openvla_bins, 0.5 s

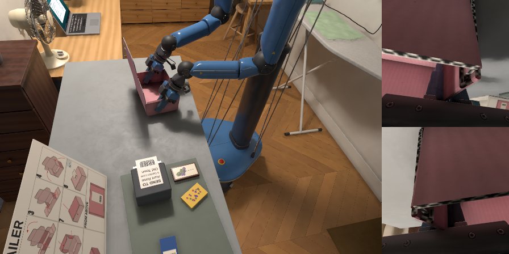R -234 -246 1242, -59 67 45, 38 72 -59, 13. L -152 -88 1104, -60 67 44, 38 72 -59, 12. Base. Camera 833, 7 -65 -76

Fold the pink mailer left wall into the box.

128 128 128 128 128 128 12 128 135 135 129 128 128 28 128 128 128
